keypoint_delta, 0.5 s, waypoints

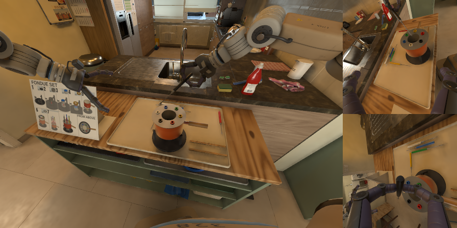R 60 265 493, -62 71 33, 66 70 -25, 8, tips 0 -13 129, 0 11 130. L -247 270 419, 70 63 34, 13 35 -93, 126, tips 0 92 134, 0 -92 135. Base. Head -13 44. Camera 588, 0 69 72, 100 0 0

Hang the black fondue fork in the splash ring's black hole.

R468457418507503505502484533t500506497i500489494 L500500500500500500500500500i500500500 B500500500
